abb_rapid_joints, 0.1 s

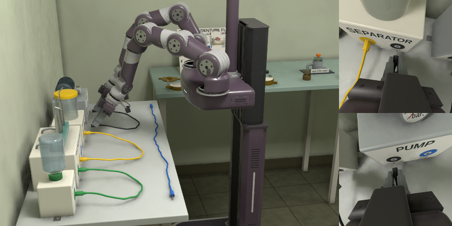R joints 15 29 63 68 -30 -18 18, 543 -280 62, 59 1 -80, 0 -100 -1, 14. L joints -39 65 5 88 69 -24 -35, 543 -87 61, 62 0 -79, 0 -100 0, 14. Torso joints 784. Base. Camera 431 1860 843, -11 -93 -36, -99 12 -2
T_ROB_R: MoveAbsJ [14.6,29.1,63.2,67.6,-30.5,-17.8,17.7], vmax, fine, tool0;
T_ROB_R: g_MoveTo 14.4;
T_ROB_L: MoveAbsJ [-38.6,65.0,5.2,87.5,69.0,-24.3,-34.9], vmax, fine, tool0;
T_ROB_L: g_MoveTo 14.1;
Set_torso [783.8];
Set_base [0.0,0.0,0.0];

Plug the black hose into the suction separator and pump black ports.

T_ROB_R: MoveAbsJ [14.5,30.2,62.0,67.0,-31.1,-17.2,18.6], vmax, fine, tool0;
T_ROB_R: g_MoveTo 0.3;
T_ROB_L: MoveAbsJ [-38.1,65.8,4.3,86.5,70.5,-23.8,-37.0], vmax, fine, tool0;
T_ROB_L: g_MoveTo 0.2;
